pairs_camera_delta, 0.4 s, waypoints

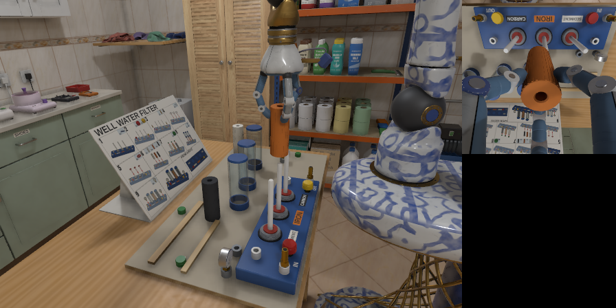R 113 -94 664, 5 91 42, -78 30 -55, 36, tips 0 -24 146, 24 14 146, -23 14 146. Base. Camera 1308, -4 -91 -41

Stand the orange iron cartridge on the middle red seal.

position x=-4 y=+6 z=-10 rotation rx=-0.6 ry=-0.2 rz=+0.2 grip=-15 thumb thumb_x=+0 thumb_y=+16 thumb_z=-7 index index_x=-22 index_y=-12 index_z=-12 middle middle_x=+20 middle_y=-14 middle_z=-11 | base forward=+0 left=+0 turn_left=+0.0
